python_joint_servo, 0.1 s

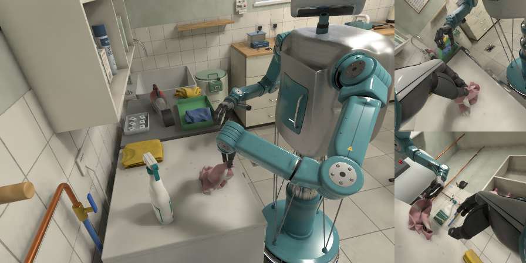R joints -2 36 -21 121 94 -22 -62, 404 -83 1001, 47 63 -62, 38 49 78, 46, tips 15 16 125, 21 77 126, 4 77 126. L joints 46 43 -43 103 88 -78 -47, 424 158 983, 0 -4 -100, -1 100 -4, 0, tips 15 -37 126, 21 -49 125, 5 -47 125. Torso joints 377. Base. Camera 562 820 1555, -5 -84 -53, -99 12 -10
right.servo_j([-0.042, 0.622, -0.361, 2.115, 1.646, -0.376, -1.090])
right.gripper.move(0.046)
right.move_thumb(0.015, 0.016, 0.125)
right.move_index(0.021, 0.077, 0.126)
right.move_middle(0.004, 0.077, 0.126)
left.servo_j([0.806, 0.756, -0.752, 1.805, 1.531, -1.362, -0.817])
left.gripper.move(0.000)
left.move_thumb(0.015, -0.037, 0.126)
left.move_index(0.021, -0.049, 0.125)
left.move_middle(0.005, -0.047, 0.125)
torso.move(0.377)
base.move(0.000, 0.000, 0.000)

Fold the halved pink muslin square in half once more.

right.gripper.move(0.045)
right.move_thumb(0.016, 0.017, 0.125)
right.move_middle(0.004, 0.078, 0.126)
left.servo_j([0.861, 0.727, -0.742, 1.783, 1.551, -1.394, -0.795])
left.move_thumb(0.019, -0.074, 0.108)
left.move_index(0.018, -0.026, 0.113)
left.move_middle(0.005, -0.036, 0.119)
